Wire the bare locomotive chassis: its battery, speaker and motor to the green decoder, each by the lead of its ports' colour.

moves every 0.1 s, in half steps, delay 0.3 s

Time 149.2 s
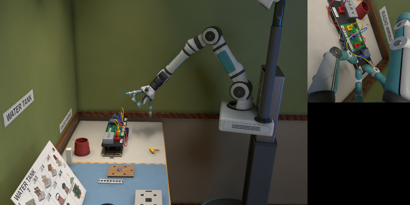C519 R477674734433571477467500595024t500480633i613463629m512516633r488516632l389464631e586559719

R502498499
hold
hold
hold
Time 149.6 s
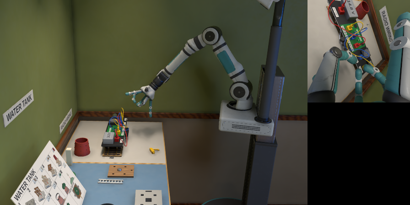C519 R477674734433571477467500594024t500480633i613463629m512516633r488516632l389464631e586559719

hold
hold
hold
hold
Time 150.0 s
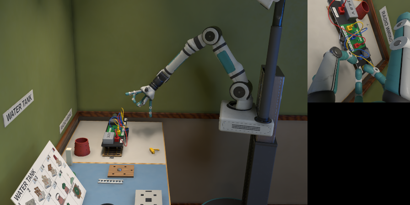C519 R477674734433571477467500594024t500480633i613463629m512516633r488516632l389464631e586559719

done
